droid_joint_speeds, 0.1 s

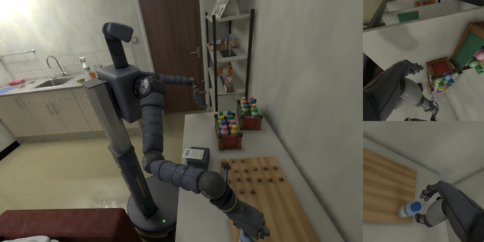R joints -39 30 98 81 48 -76 -17, -27 -791 964, 0 0 -100, 41 -91 0, 40, tips 15 19 124, 24 74 126, 6 75 125, -10 40 66, -21 39 60. L joints 67 10 -85 46 -46 67 -89, 575 -93 972, -28 -96 7, 9 5 99, 96, tips 15 12 123, 21 -106 124, 4 -106 125, -13 -107 122, -28 -104 102. Torso joints 773. Base. Camera -310 -907 1572, 51 67 -54, 73 -67 -13

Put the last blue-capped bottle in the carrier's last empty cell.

[0.02, -0.02, -0.03, 0.01, -0.01, 0.03, 0.00, 0.60, 0.000, 0.030, 0.000, 0.000, -0.029, 0.000, 0.000, -0.025, 0.000, 0.000, 0.000, 0.000, 0.000, 0.000, 0.000, 0.00, 0.00, 0.00, 0.00, 0.00, 0.00, 0.00, 0.00, 0.000, 0.000, 0.000, 0.000, 0.000, 0.000, 0.000, 0.000, 0.000, 0.000, 0.000, 0.000, 0.000, 0.000, 0.000, 0.000, 0.000, 0.000, 0.00]
